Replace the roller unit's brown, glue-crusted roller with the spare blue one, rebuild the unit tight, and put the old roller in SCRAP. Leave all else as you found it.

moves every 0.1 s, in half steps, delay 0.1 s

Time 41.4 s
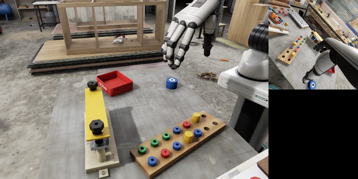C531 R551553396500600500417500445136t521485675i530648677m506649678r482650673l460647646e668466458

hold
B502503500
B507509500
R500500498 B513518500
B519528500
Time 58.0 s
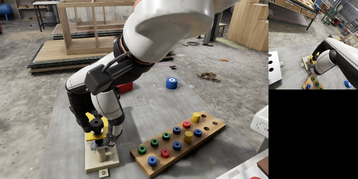C531 R483567319500600500418500558027t521534676i522602679m509562606r486557594l470555585e606477348

R542498534i499497499
R520500551500502498500
R492500553
R466500546i498505501
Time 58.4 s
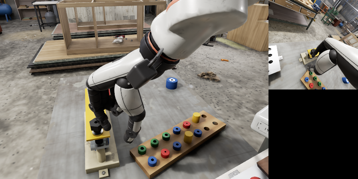C531 R490567326500600500419500558023t521534676i522593677m509562606r486557594l470555585e611473353

R446502527i499506501
R437502511
R454500503
R482498502
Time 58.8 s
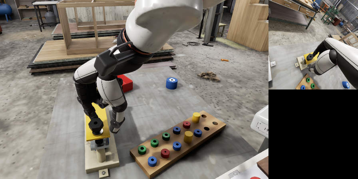C531 R478567331501600500419501558025t521534676i521599678m509562606r486557594l470555585e601479352

hold
hold
R508498470
R517498442
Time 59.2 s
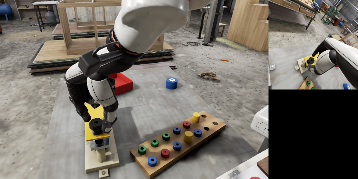C531 R478567330501600500419501559025t521534676i521599678m509562606r486557594l470555585e602479351

R531498441
R544498463i500499500
R551498492i500498500
R551498512
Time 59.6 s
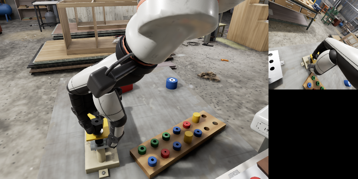C531 R485567319500600500419500558025t521534676i522599678m509562606r486557594l470555585e606476349

R542498508i499500500
R531500500i499501500
R520500527
R507498566
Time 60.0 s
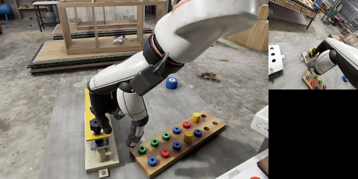C531 R493567321500600500419500558025t521534676i521599678m509562606r486557594l470555585e612473351

R475496577
R442498559
R428502517
R431500483
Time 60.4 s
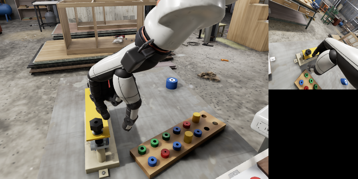C531 R485567334501600500419501558025t521534676i521599678m509562606r486557594l470555585e606476353

R459498480
R489498494
hold
hold
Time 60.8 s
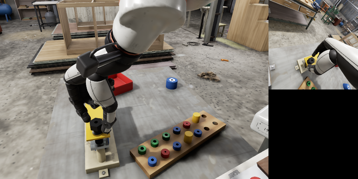C531 R477567331501600500419501558025t521534676i521599678m509562606r486557594l470555585e601479352

R500500498500516502500t500501500i500498500
R500500498500530502500i500497500m500500499r500500499
R502500498500522500500t501506500i501493499m500500497r500501497l500501498
Rt500503501i500496500m500499500r500501500l500501500
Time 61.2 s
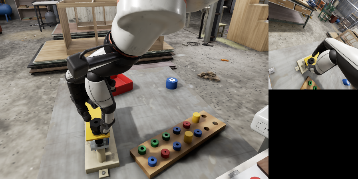C531 R477567331500600500427500569023t522535676i521597678m509562605r486557594l470555585e599481349

Rt500503500i500496500m500500501r500500501l500500501
Rt499503500i499497500
Rt500504500i500496500
Rt500499500i500496500
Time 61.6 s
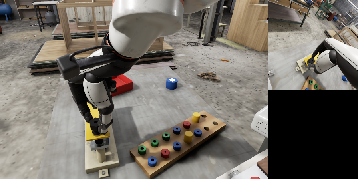C531 R477567331500600500428500570017t521539676i522592678m509562605r486557594l470555585e599481349

Ri500496500
Ri500495500
Ri500495500
Ri501495500
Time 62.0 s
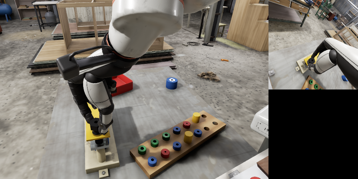C531 R477567331500600500428500570016t521537676i522587678m509562605r486557594l469555585e599481349

Rt500502500i500498500
Rt500507499i501495498m500500498r500500498l501500498
Rt501512498i502490497m500499495r500500496l501501496
R502498500500494500500t501513497i502489496r500500496
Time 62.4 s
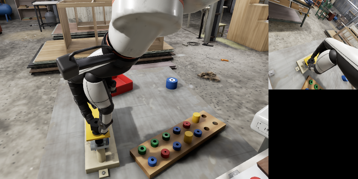C531 R477567331500600500428500570014t521538677i522585678m509562604r486557593l470555584e599481349

R502498500500462500500t501513497i502488496m500500495r500500496l501501496
R502500500500430500500t501513497m500500495r500500496l501501496
R502498502498426500500r500500496
R502498502498436500500m500500496r500501496l500501497
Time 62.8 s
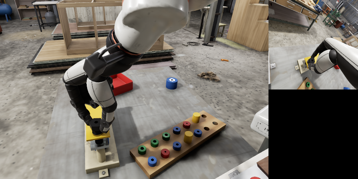C531 R477568330501600501409501541012t521540676i523585678m509562598r486557587l470557579e604476355

R502498500498444502500m500500496r500501496l500501497
R504498499496448503500
R502498502496452501500m500500496r499501496l500501497
R502498502498454500500
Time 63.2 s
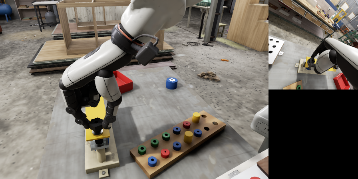C531 R477568330500600501400500499012t521540676i523585678m509562593r486558583l470558575e607474359

R502498500498454500500t502512497m500501497r499501497l500501498
R502498502498456500500m500502498r500502498
R502498502498454500500
R502500500498454498500
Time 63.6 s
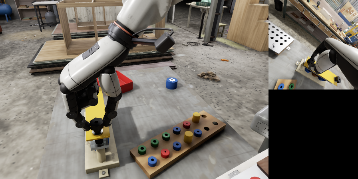C531 R477567330500600501406501465013t522540676i523586678m509563590r486559580l469559573e604475362

R502498500498452498500
R502498500498452500500
R502498500498444500500
R502500500498436498500
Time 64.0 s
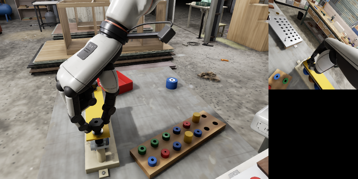C531 R477567329499600502426501433013t522540676i523586678m509564589r486560580l469559573e598479365

R502498500498438498500
R502492502498464498500
R502482502
R502472500
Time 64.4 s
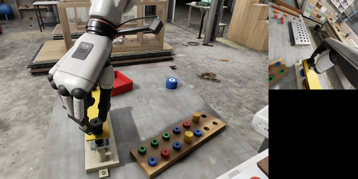C531 R477567329499600501454500411013t523540676i523586678m509564589r486560580l469559573e591485366

R502470500
R502480500
hold
hold
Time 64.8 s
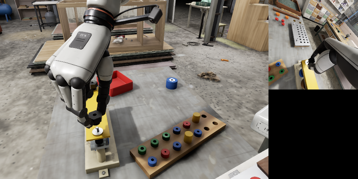C531 R477562329499600500453500412013t523540676i523585678m509564589r486560580l469559573e591484366

hold
hold
R507488505
R513484514500504500500
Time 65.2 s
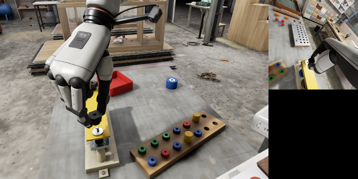C531 R477561330500600500453500412013t523540676i523585678m509564589r486560580l469559573e591484366

R525494532500518500500
R537514550500530500500
R548524564500538500500
R553530569500542500500
